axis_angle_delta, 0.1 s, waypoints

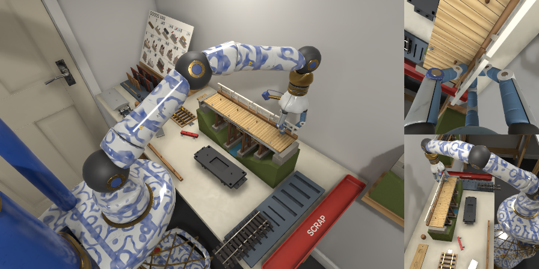R 583 -250 180, -12 2 -99, 98 -18 -12, 13, tips 0 -17 146, 10 8 144, -10 8 144. Base. Camera -23 -452 778, 49 51 -71, 64 -76 -10

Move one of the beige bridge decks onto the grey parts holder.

position: 0.0 0.0 0.2; gripper: 0.0; thumb: 0.0 1.0 -0.4; index: -0.2 -0.6 -0.2; middle: 0.2 -0.7 -0.3
base: 0.0 0.0 0.0
